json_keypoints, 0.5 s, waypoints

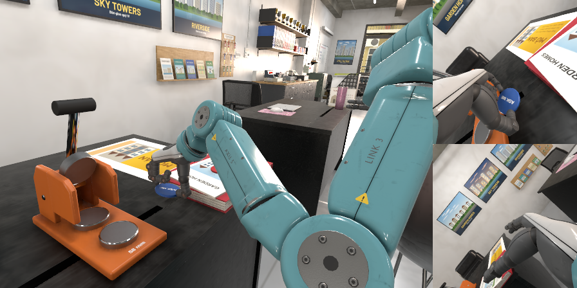R 514 -82 239, -13 99 8, 99 13 -4, 96, tips 15 -12 123, 21 106 124, 4 106 125. L 328 574 70, 9 10 -99, -67 -73 -14, 32, tips 16 -14 109, 16 -79 109, 6 -44 68. Camera -194 588 347, 93 -22 -30, -22 -98 4
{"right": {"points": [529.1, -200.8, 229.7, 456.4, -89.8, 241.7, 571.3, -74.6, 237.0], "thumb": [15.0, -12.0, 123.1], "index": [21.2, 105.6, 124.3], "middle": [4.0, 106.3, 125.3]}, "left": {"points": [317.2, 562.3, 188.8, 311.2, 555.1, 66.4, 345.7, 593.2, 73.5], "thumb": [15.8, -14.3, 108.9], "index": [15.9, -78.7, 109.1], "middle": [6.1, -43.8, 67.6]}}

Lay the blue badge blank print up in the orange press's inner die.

{"right": {"points": [529.0, -200.5, 229.6, 456.3, -89.5, 241.6, 571.2, -74.3, 236.9]}, "left": {"points": [222.6, 605.6, 200.4, 237.9, 620.6, 80.9, 262.3, 645.4, 92.8], "thumb": [15.9, -25.4, 106.8], "index": [16.6, -67.8, 106.0], "middle": [6.1, -44.3, 64.8]}}
